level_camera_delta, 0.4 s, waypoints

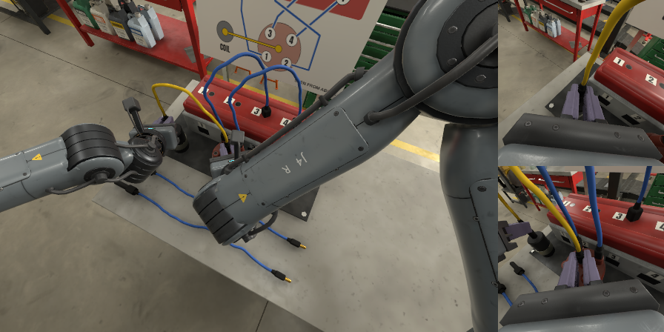R -53 486 287, -20 53 82, 97 0 24, 14. L -226 486 370, -6 54 84, 100 0 7, 14. Base. Head -10 64. Camera 635, 0 90 44, 100 0 0

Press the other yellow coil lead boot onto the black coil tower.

R500499500499500500486 L500499500499500500486 E499500
